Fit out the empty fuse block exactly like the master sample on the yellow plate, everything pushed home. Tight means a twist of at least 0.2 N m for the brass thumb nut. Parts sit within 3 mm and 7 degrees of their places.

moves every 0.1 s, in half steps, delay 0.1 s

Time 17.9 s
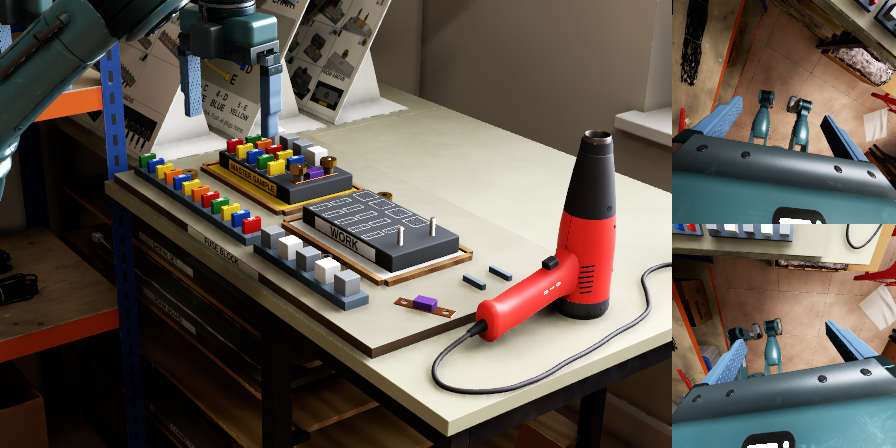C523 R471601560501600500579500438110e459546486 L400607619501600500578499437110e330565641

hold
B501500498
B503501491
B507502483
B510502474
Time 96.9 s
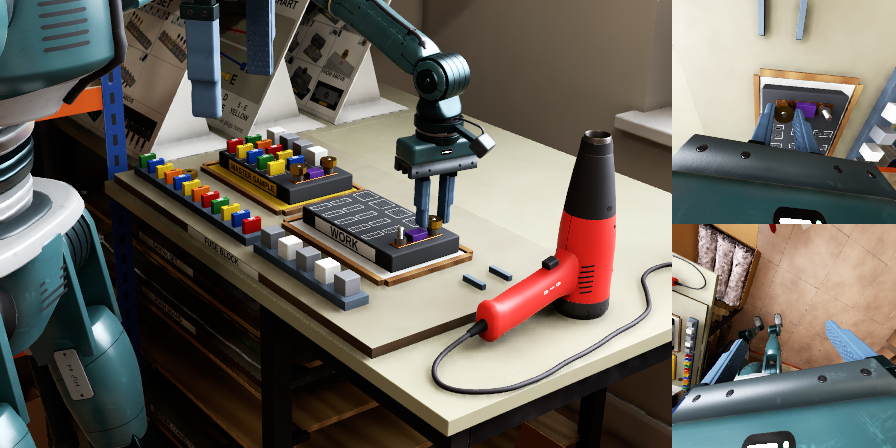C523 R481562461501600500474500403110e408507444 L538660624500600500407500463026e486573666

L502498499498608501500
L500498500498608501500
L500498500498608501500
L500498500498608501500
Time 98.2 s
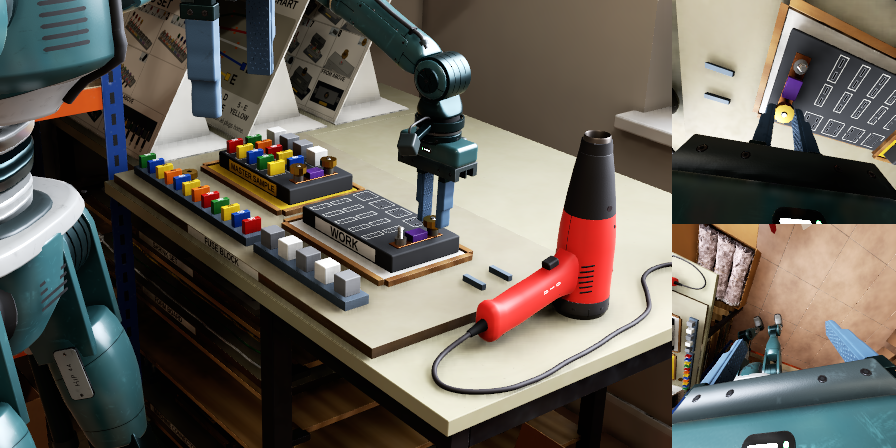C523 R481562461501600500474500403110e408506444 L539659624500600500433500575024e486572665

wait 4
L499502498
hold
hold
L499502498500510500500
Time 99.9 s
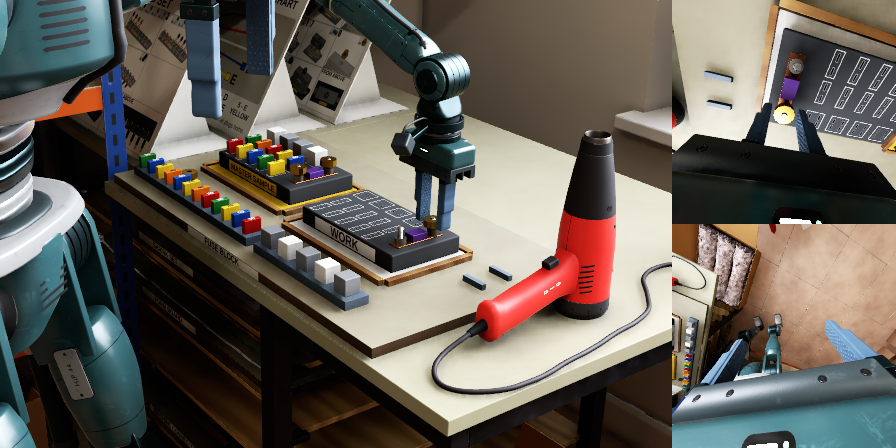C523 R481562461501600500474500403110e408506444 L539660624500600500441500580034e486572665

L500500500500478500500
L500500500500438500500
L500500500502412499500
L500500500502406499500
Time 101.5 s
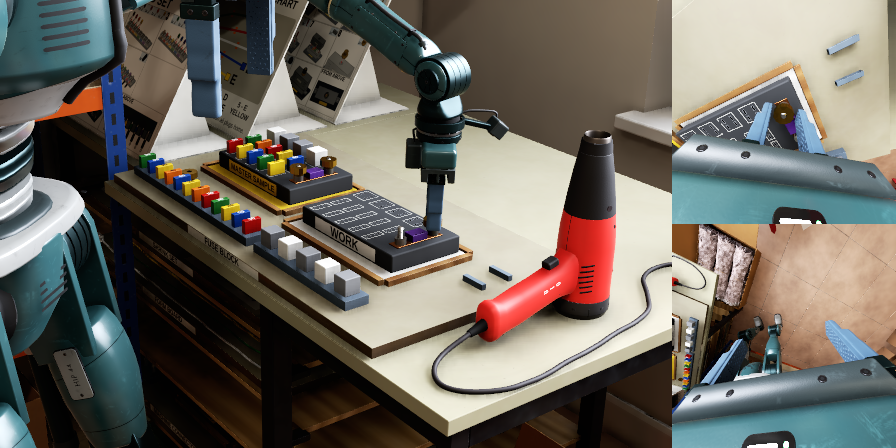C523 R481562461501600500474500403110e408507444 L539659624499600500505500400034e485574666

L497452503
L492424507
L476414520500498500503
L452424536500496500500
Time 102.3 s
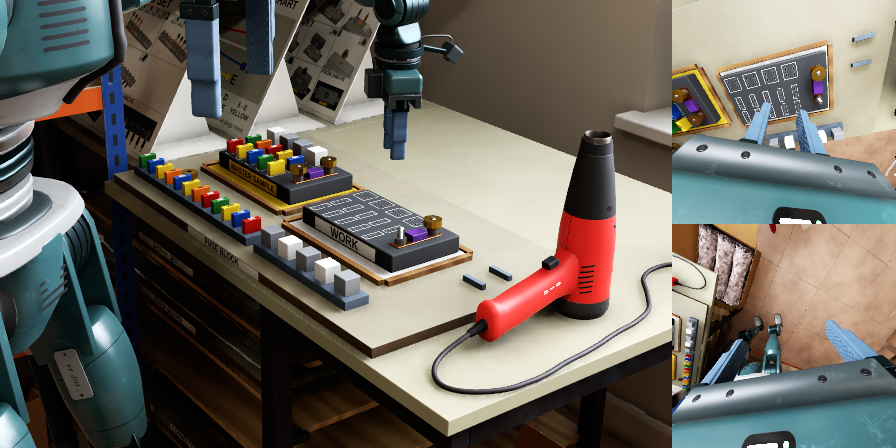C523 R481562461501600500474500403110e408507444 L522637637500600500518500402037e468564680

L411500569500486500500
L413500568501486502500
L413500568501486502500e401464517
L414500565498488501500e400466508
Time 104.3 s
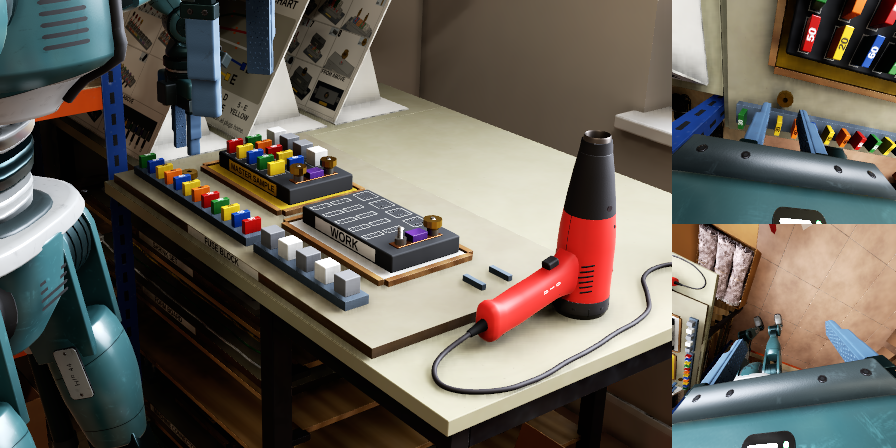C523 R481562461501600500474500403110e408506444 L440661700500600500558500418037e402543683

L500518500
hold
hold
hold
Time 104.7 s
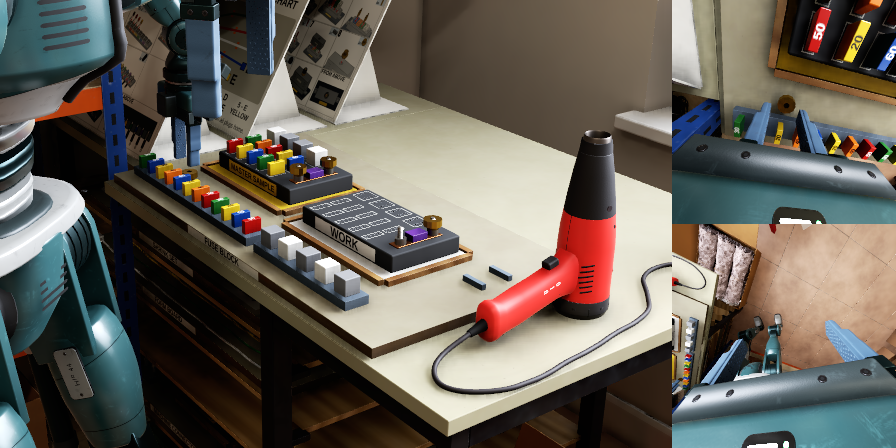C523 R481562461501600500474500403110e408506444 L440664700500600500558500418037e404546684

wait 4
L504508499
L506518500
L506526500
L503528501
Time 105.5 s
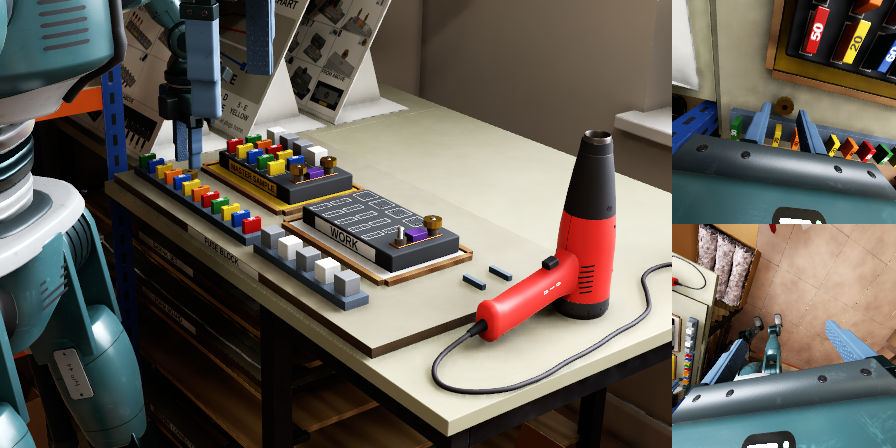C523 R481562461501600500474500403110e408506444 L441666700500600500558500418037e406547685

L500522500
L498514501
L500506500
hold
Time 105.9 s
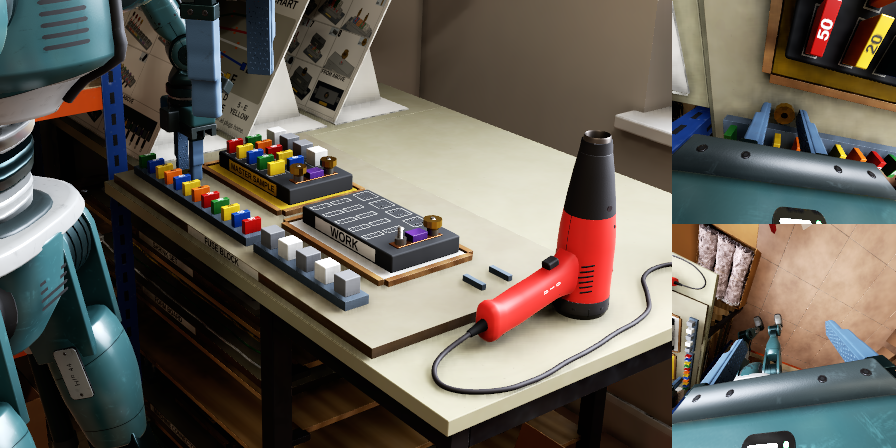C523 R481562461501600500474500403110e408506444 L441671700500600500558500418037e408551686

hold
L500500500500500500463
hold
hold
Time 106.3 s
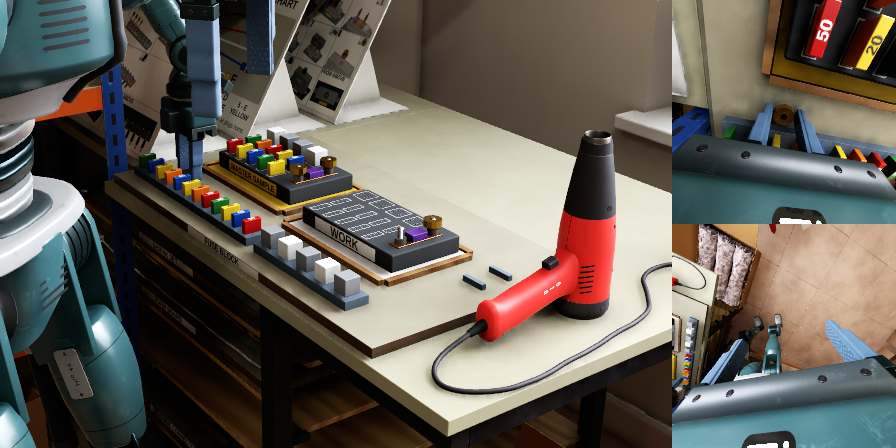C523 R481562461501600500474500403110e408506444 L441672700500600500558500418026e409551686

hold
hold
hold
L500484500
L501466497
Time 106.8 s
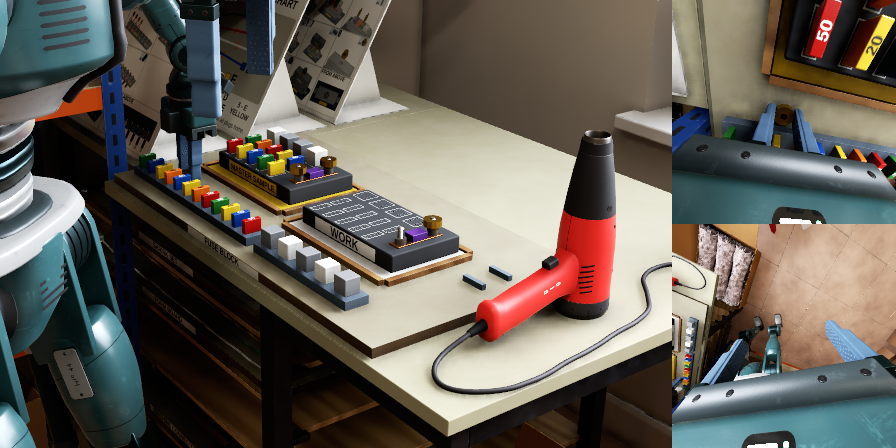C523 R481562461501600500474500403110e408506444 L441670700500600500558500418024e408550686

L505440492e473462485
L513418484e468448478
L528412472e477446479
L545420457e492452484
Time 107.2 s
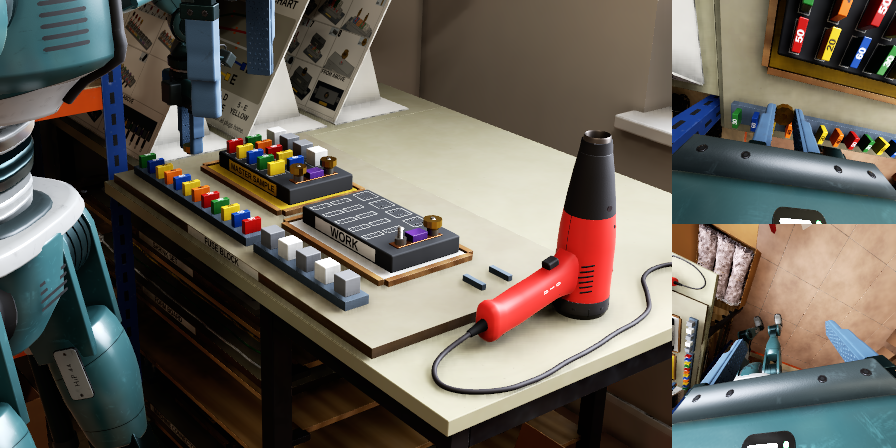C523 R481562461501600500474500403110e408506444 L444653696500600501558501418024e402539682

L559442443e511472496
L570462430e526490507
L576482426e541508518
L577496423e554522524
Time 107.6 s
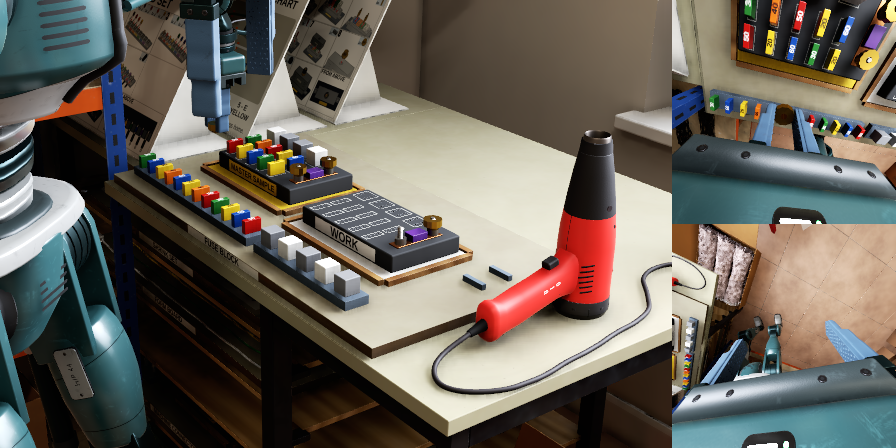C523 R481562461501600500474500403110e408506444 L457644684500600501558501418024e405535682

L579500422e561532526
L578500425e567536523
L578500425e574540521
L577500423e581546516
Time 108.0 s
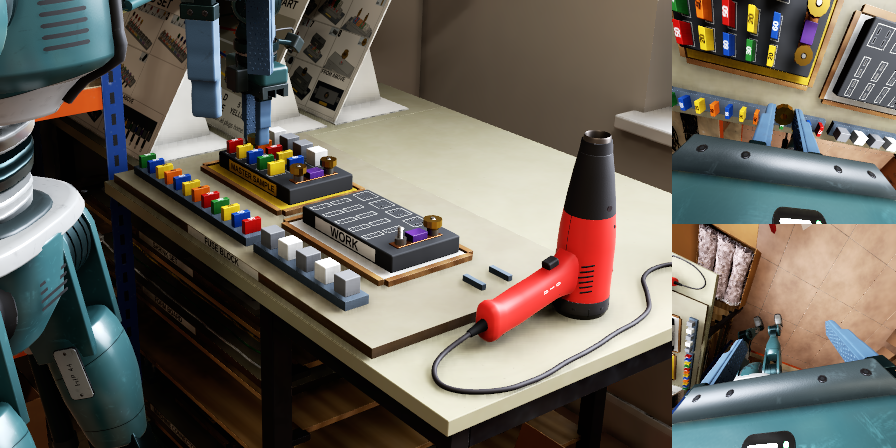C523 R481562461501600500474500403110e408506444 L474644667500600500558500418024e418541687

L579498422
L578500425
L577500423
L577500423
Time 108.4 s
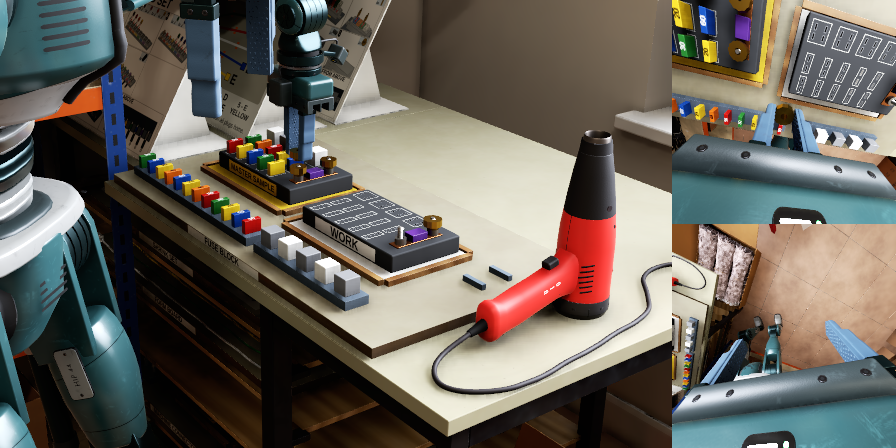C523 R481562461501600500474500403110e408506444 L494644648500600500558500418024e443554689

L576500426
L577500423502500499500
L579500422
L577500423
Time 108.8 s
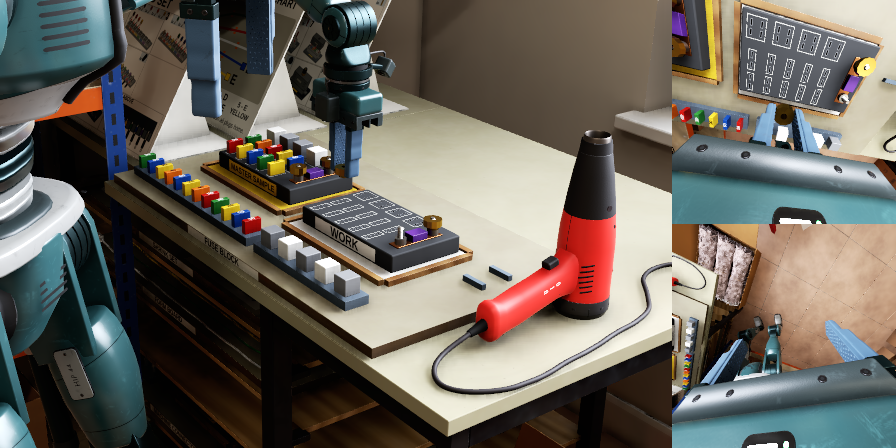C523 R481562461501600500474500403110e408506444 L511645631499600501558501419024e464564682

L576506426e589526446
L567518434
L548534452
L524550474
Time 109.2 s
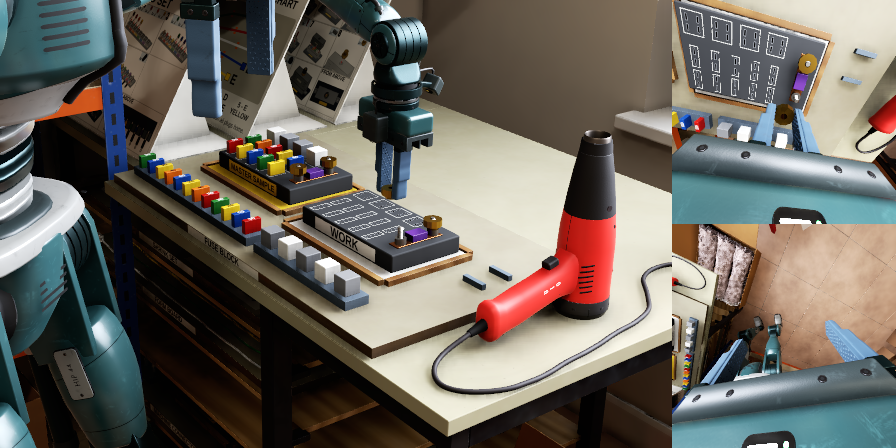C523 R481562461501600500474500403110e408506444 L525649616499600500558501419024e481570671

L510542492
L502528499499502498500
hold
hold
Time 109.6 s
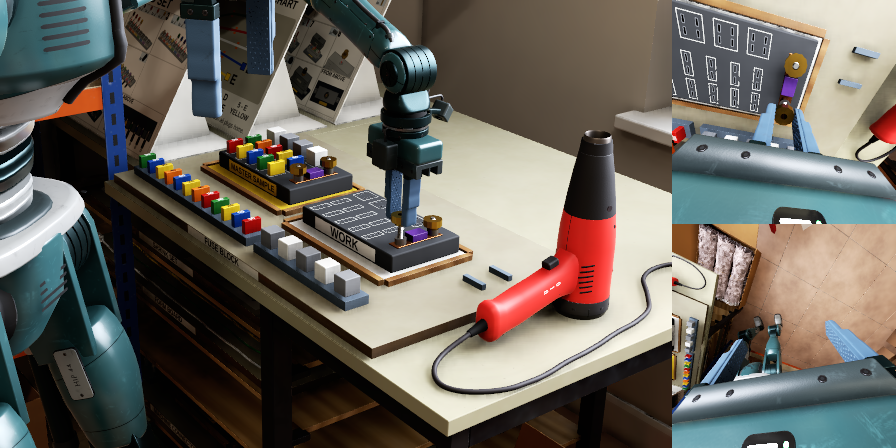C523 R481562461501600500474500403110e408506444 L526655615500600500558500418024e483572669

L500500500
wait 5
L502502499
L501506497
L499510498
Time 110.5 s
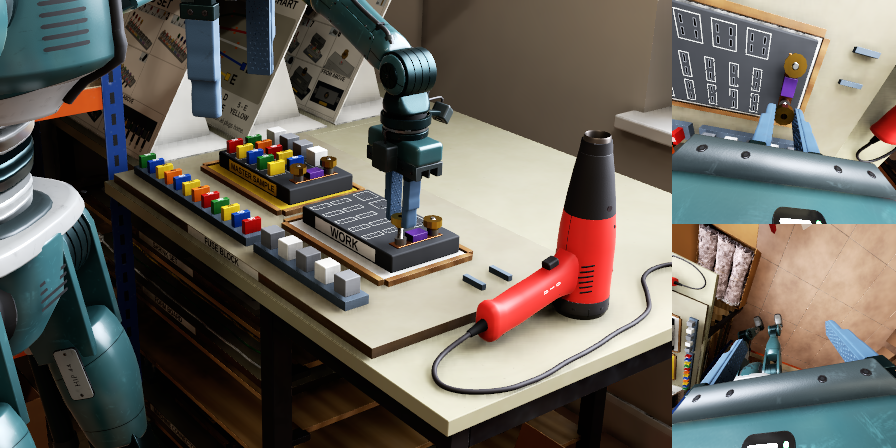C523 R481562461501600500474500403110e408507444 L526656615500600500558500418024e483573668

L500510500
L500510500
L500510500
L500510500
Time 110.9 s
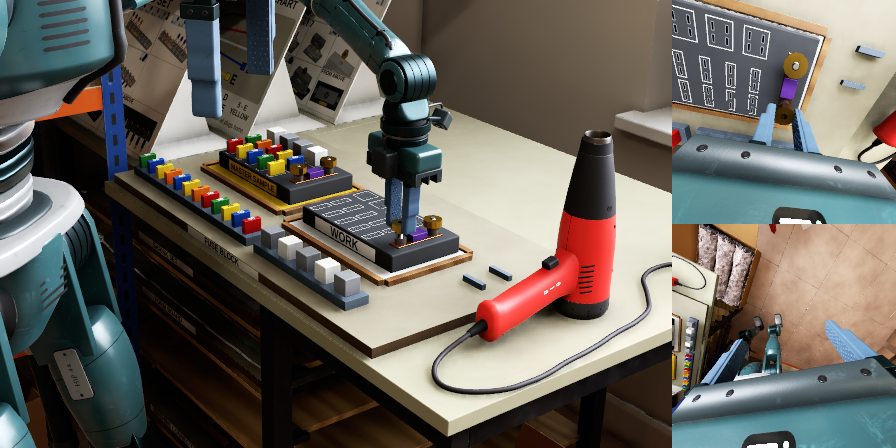C523 R481562461501600500474500403110e408507444 L526658615500600500557500418024e483574668

L500508500
hold
hold
hold
L500504500500544500500
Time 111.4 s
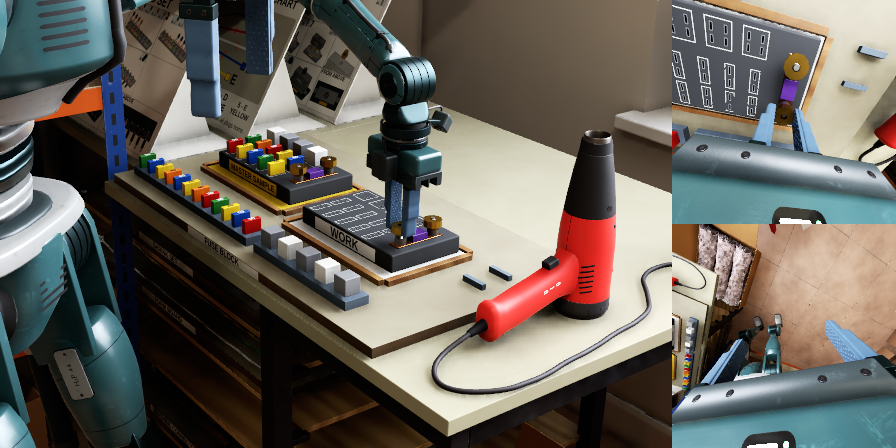C523 R481562461501600500474500403110e408506444 L526659615500600500558500418024e483574668

L500504500498590501500
L500504500499606503500
L500504500499606503500e507492495
L500504500498606501500
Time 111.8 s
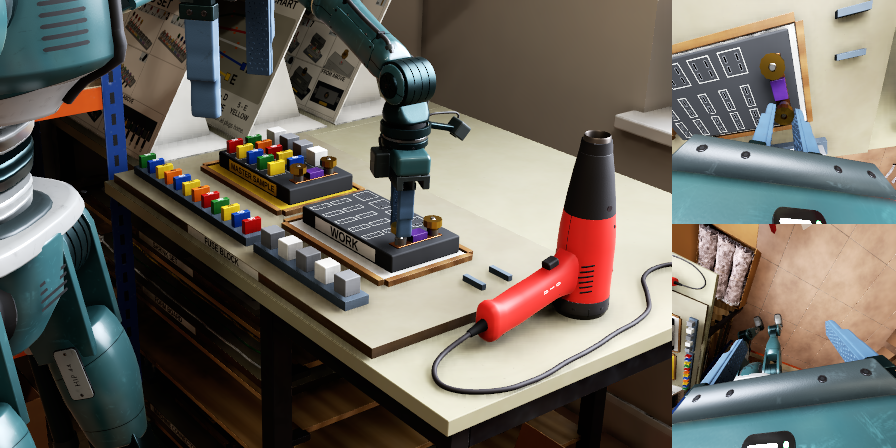C523 R481562461501600500474500403110e408506444 L526659615500600500498500400024e484573667

L500504500500608500500
L500504500498608501500
L501504502498608501500
L501504502498608501500e506490498
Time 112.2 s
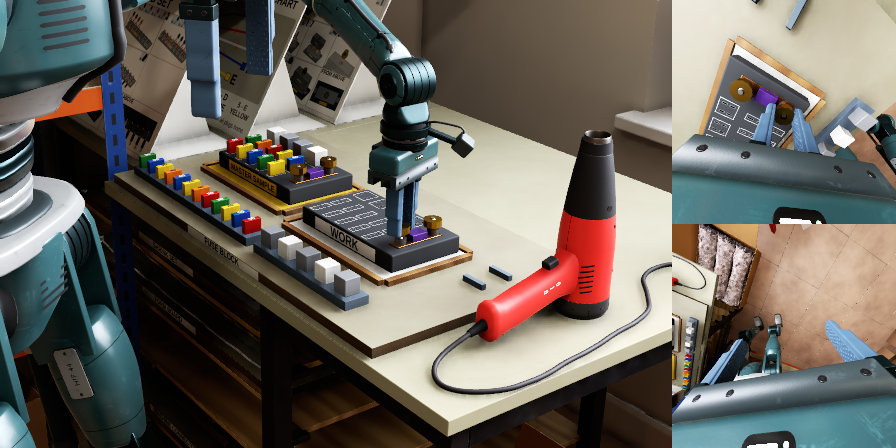C523 R481562461501600500474500403110e408506444 L526659615500600500434500425024e484573667

L501504502498608501500
L501504502498606501500
L501504502499608503500
L501504502501606502500
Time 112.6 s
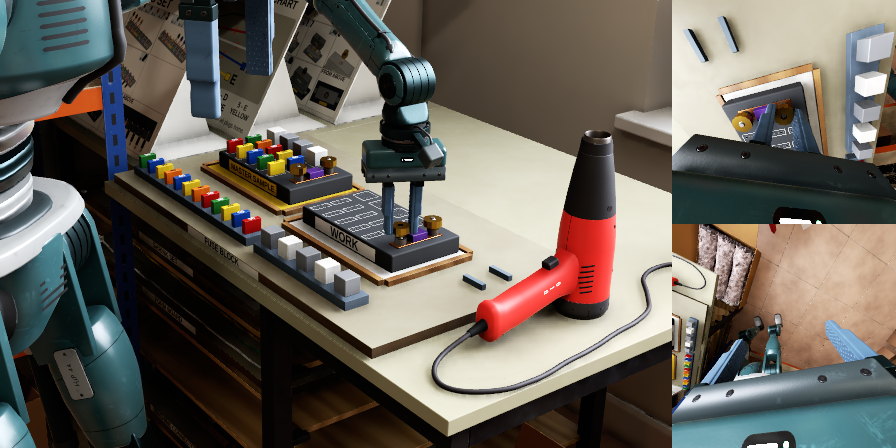C523 R481562461501600500474500403110e408506444 L526659615500600500400500497024e485571667

L501502502500606500500
L501502502498608501500e504490499
L501502502499606503500
L503502501501606502500
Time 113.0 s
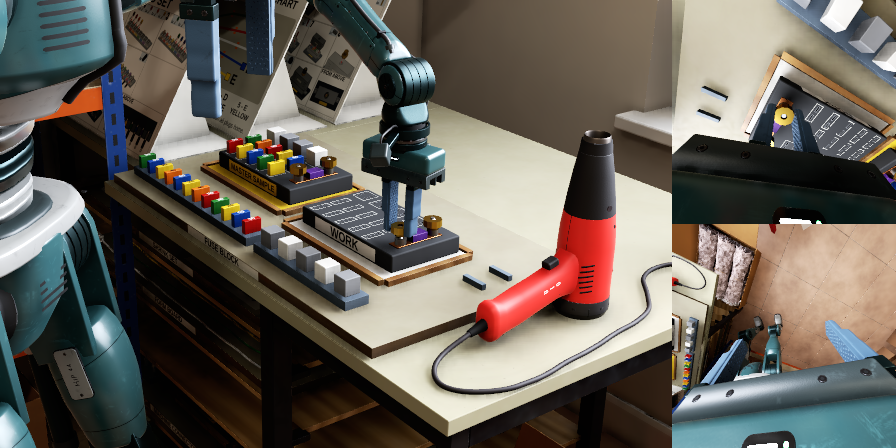C523 R481562461501600500474500403110e408506444 L526659615500600500429500570024e485570667

L503502501500606500500
L503502501498608501500
L503502501498608501500
L503502501498606501500e507490495
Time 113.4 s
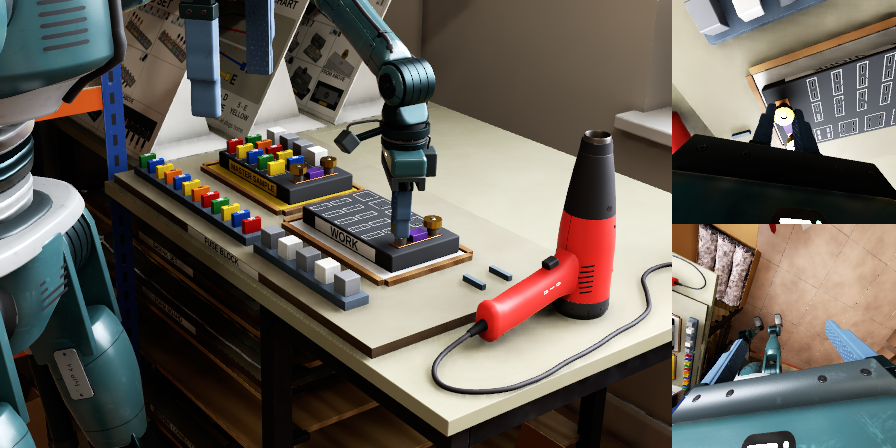C523 R481562461501600500474500403110e408506444 L526659615500600500513500599024e486570666

L503502501498598501500
L503502501500562500500
L503502501500520500500
hold
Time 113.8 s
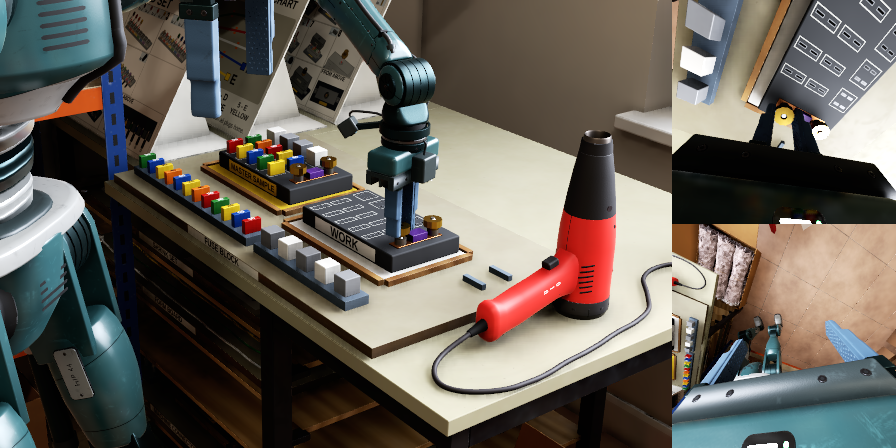C523 R481562461501600500474500403110e408506444 L526659615500600500565500576024e486568666

hold
L500500500500500500500
hold
hold
hold
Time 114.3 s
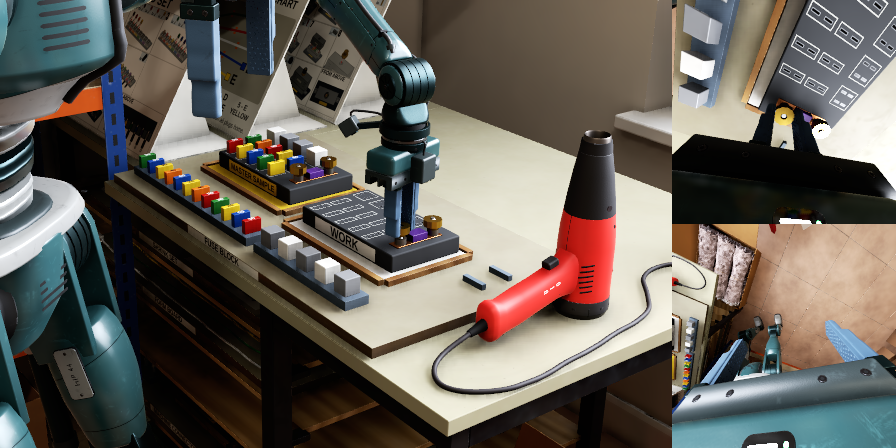C523 R481562461501600500474500403110e408506444 L526659615500600500565500576024e486568666

L500500500500500500510
hold
hold
hold
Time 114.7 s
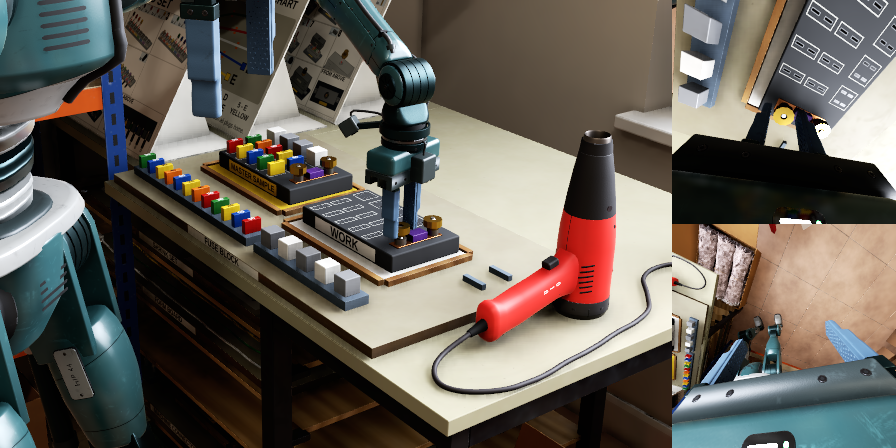C523 R481562461501600500474500403110e408506444 L526659615500600500565500576034e486568666

L500500500500482500500
L503502501500440500500
L503502501502406499500
L500502500502392499500
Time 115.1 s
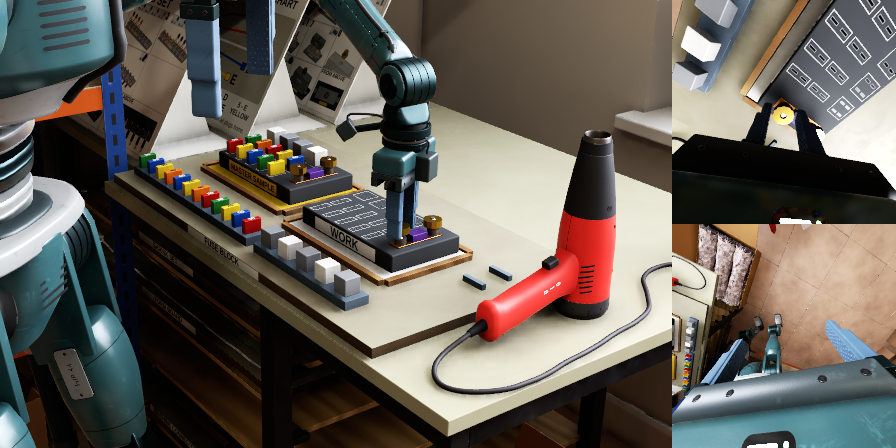C523 R481562461501600500474500403110e408506444 L526659615500600500539500592034e486569666

L500500500501392497500e500500500
L500500500502394499500
L500500500500394500500
L500500500499392498500
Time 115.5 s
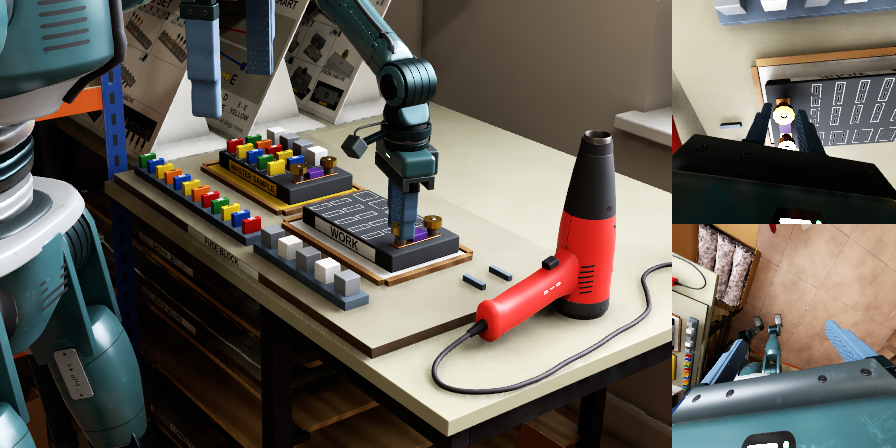C523 R481562461501600500474500403110e408506444 L526660615500600500451500587034e486570666

L500500500502390499500
L499500498502392499500e500500500
L499502498502392499500
L500500500502392499500
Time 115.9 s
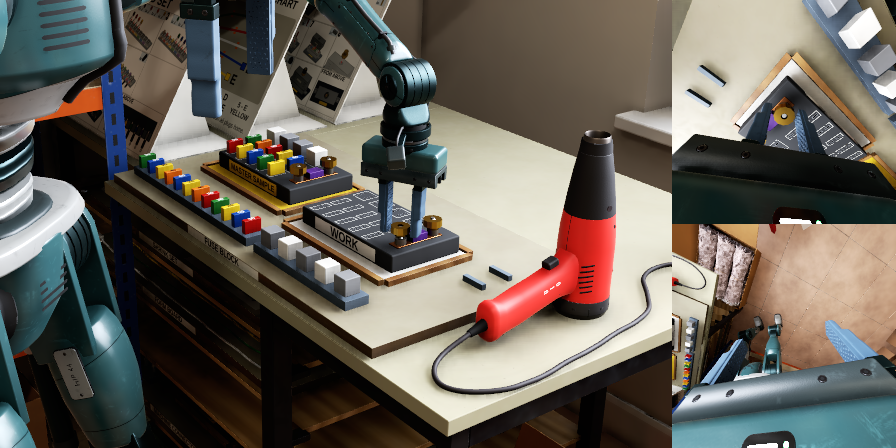C523 R481562461501600500474500403110e408506444 L526659615500600500405500532034e485571667

L498500501502394499500
L500500500501394497500
L500500500500392500500e500500500
L500500500500392500500
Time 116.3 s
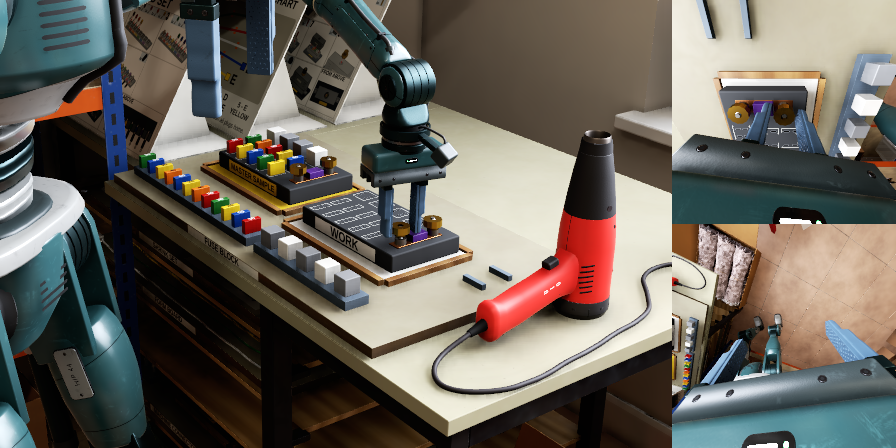C523 R481562461501600500474500403110e408506444 L526660615500600500417500444034e485572667

L500500500502392499500
L500500500502392499500
L500500500502392499500
L500500500501394497500e500500500
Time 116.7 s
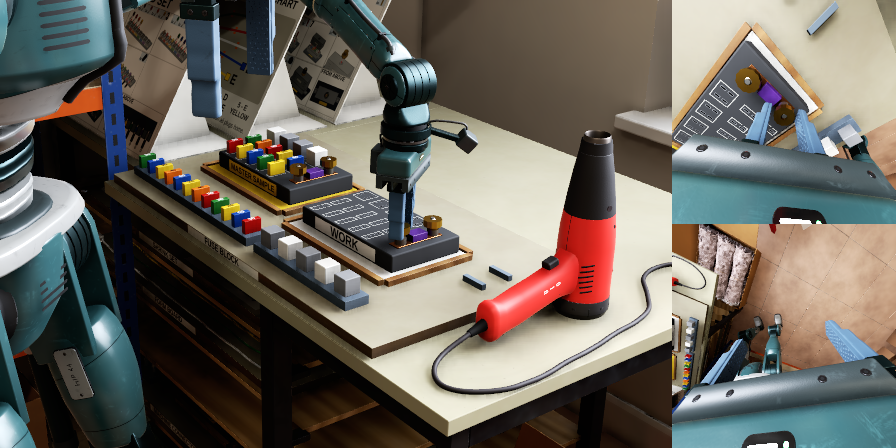C523 R481562461501600500474500403110e408506444 L526659615500600501485500401034e484573667

L500500500501392497500
L500500500500392500500
L500500500500392500500
L500500500502392499500
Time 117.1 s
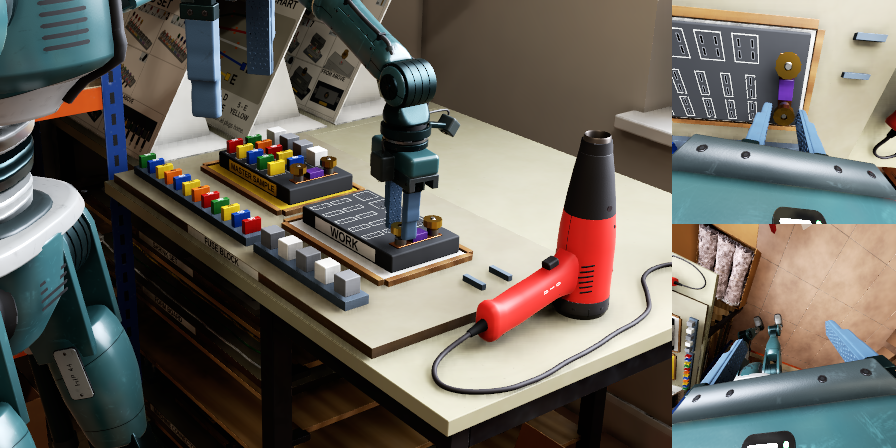C523 R481562461501600500474500403110e408506444 L526659615500600500562500422034e483574667

L499500498502392499500e500500500
L499500498502392499500
L500500500501394497500
L500502500502392499500
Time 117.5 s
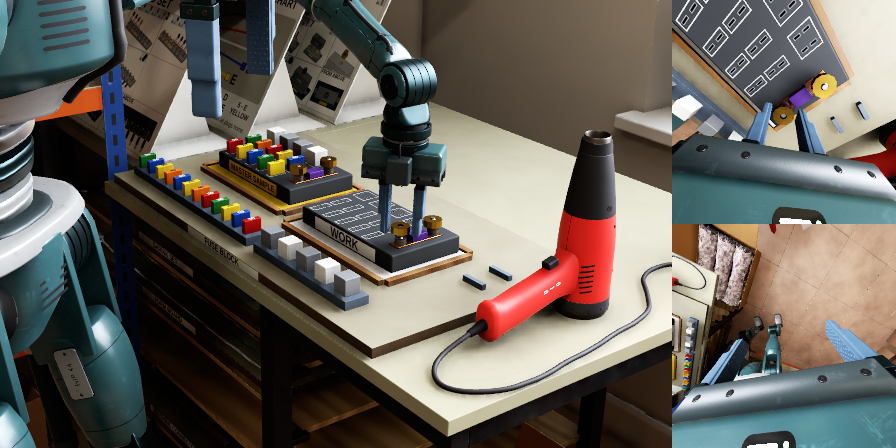C523 R481562461501600500474500403110e408506444 L526659615500600501600500493034e483575667

L500500500500410500500
L500500500499450498500
hold
hold
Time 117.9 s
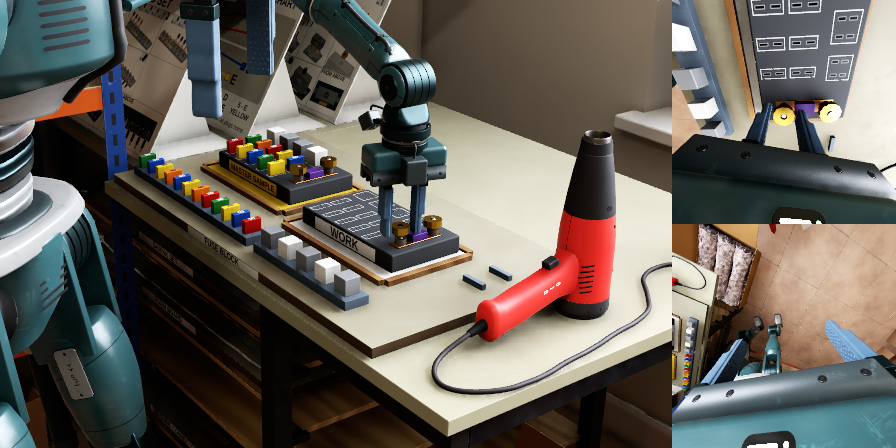C523 R481562461501600500474500403110e408506444 L526660615500600500594500535034e482576668

L500500500500502500466
hold
hold
hold
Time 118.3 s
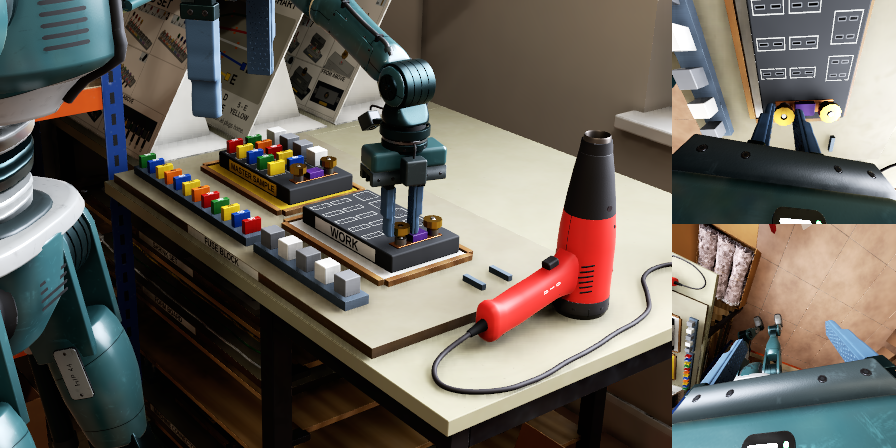C523 R481562461501600500474500403110e408506444 L526660615500600500594500534026e482576668

L500500500500516500500
L500500500500560500500e506492498
L500500500499594503500
L500500500499606503500
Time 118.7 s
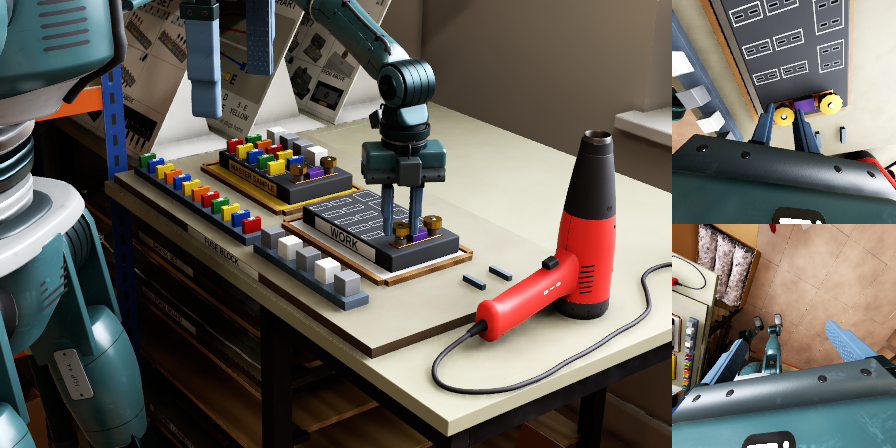C523 R481562461501600500474500403110e408506444 L526660615500600500600500504026e483575668

L500500500498608501500
L500500500498608501500e504492499
L500500500498608501500
L500500500500608500500
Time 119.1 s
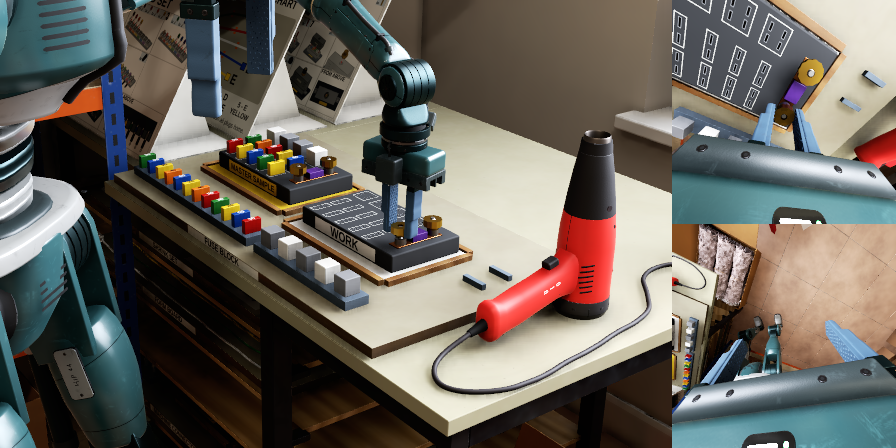C523 R481562461501600500474500403110e408506444 L526660615500600500571500429026e483574667

L500498500501606502500
L500498500499606503500
L500498500498608501500e506490498
L502498499498610501500
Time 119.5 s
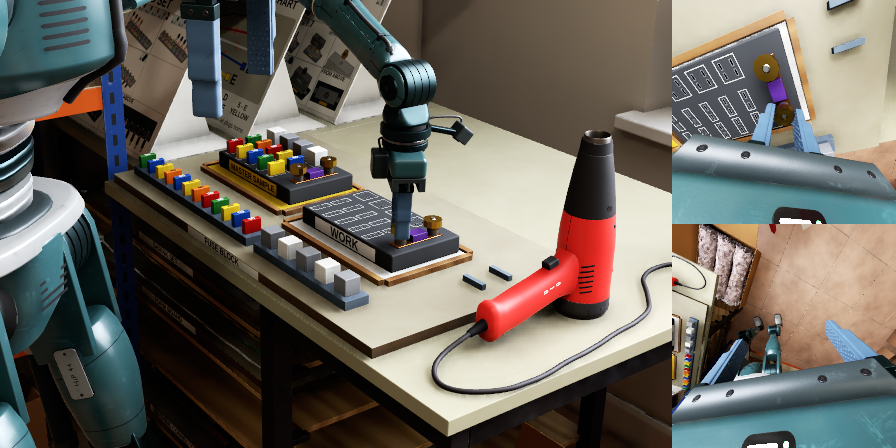C523 R481562461501600500474500403110e408506444 L526660615500600500497500400026e484574667

L502498499500608500500
L502498499500608500500
L500498500498608501500
L501498502498608501500e504490499
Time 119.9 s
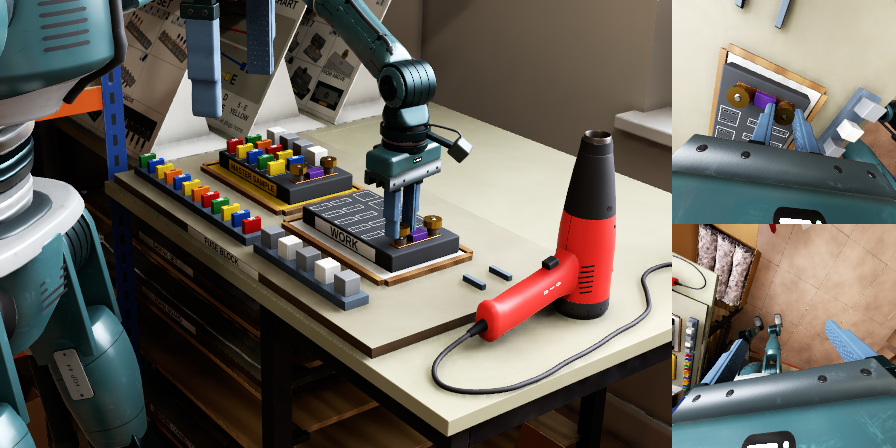C523 R481562461501600500474500403110e408507444 L526660615500600500418500443026e484572667

L503498501498608501500
L502498499498606501500
L502498499498606501500
L501498502498608501500
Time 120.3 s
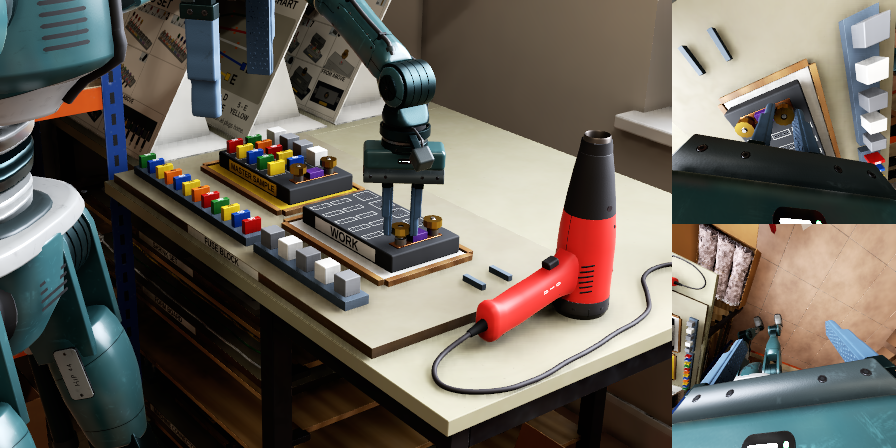C523 R481562461501600500474500403110e408506444 L526660615500600500402500522026e485571667

L501498502500608500500e504490499
L501498502500608500500
L499498498499610503500
L500498500499608503500
